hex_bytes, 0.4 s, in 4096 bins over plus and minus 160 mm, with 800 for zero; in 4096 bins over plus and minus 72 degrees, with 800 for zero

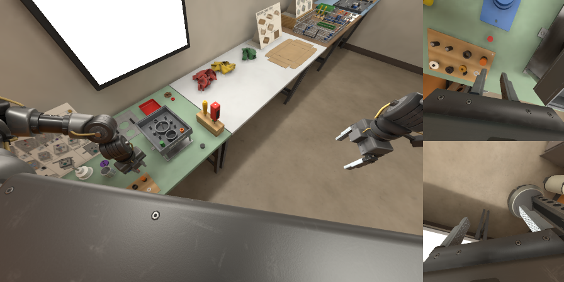R 489 463 233, 0 100 0, -21 0 -98, 110. L -345 653 242, 0 100 0, 62 0 79, 31. Base. Camera 1590, 0 86 52, 100 0 0

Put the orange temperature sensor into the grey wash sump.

8008008008008008000007DA6B0A10800800800B8D800800800
